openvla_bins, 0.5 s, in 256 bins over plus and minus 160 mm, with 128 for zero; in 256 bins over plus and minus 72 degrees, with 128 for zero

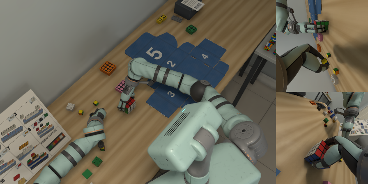R -49 57 1329, 1 54 84, -62 66 -42, 54, tips 13 6 105, 20 72 105, 5 73 106. L -197 102 1263, -56 2 83, -59 69 -41, 7, tips 13 -24 104, 13 -50 105, 5 -37 53. Base. Camera 1185, -1 -54 -84

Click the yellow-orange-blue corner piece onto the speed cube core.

128 120 115 128 128 128 110 132 164 113 126 111 124 127 112 122 128 128 128 128 128 128 0 128 128 128 128 128 128 128 128 128 128 128 128
